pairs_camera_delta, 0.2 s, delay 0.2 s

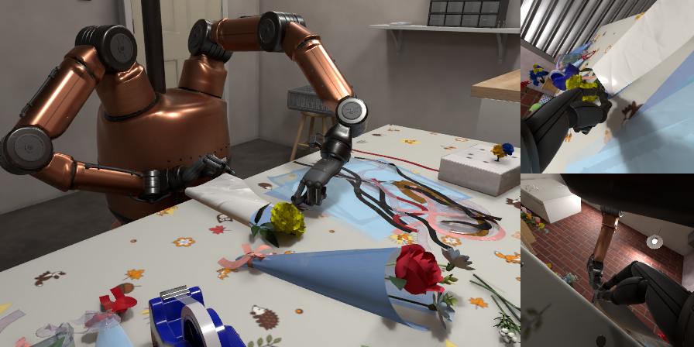R -70 4 1052, 93 36 -10, 29 -87 -40, 0, tips 10 36 105, 14 42 105, 5 37 58, -8 35 51. L 106 77 909, -6 96 29, 64 -18 74, 0, tips 27 -65 80, 24 -92 102, 4 -34 54, -9 -32 49. Camera 1148, 1 -94 -35

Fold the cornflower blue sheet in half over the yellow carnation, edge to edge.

R: position x=+0 y=+0 z=+0 thumb thumb_x=+3 thumb_y=+7 thumb_z=-2 index index_x=+1 index_y=-7 index_z=-2 middle middle_x=+0 middle_y=+0 middle_z=+1 ring ring_x=+0 ring_y=-1 ring_z=+0 | L: position x=+0 y=+4 z=+1 thumb thumb_x=+0 thumb_y=+0 thumb_z=+0 index index_x=+0 index_y=+0 index_z=+0 middle middle_x=+0 middle_y=+0 middle_z=+0 ring ring_x=+0 ring_y=+0 ring_z=+1
